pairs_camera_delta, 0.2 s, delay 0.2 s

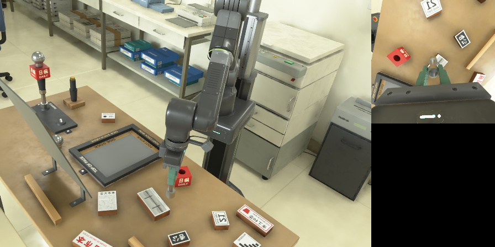R -39 161 986, -12 83 54, -19 52 -84, 26. Base. Camera 1609, 12 -83 -54

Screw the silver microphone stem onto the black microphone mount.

position x=-90 y=-52 z=+58 rotation rx=+0.5 ry=-2.0 rz=-1.0 grip=-26 | base forward=+0 left=+0 turn_left=+0.0
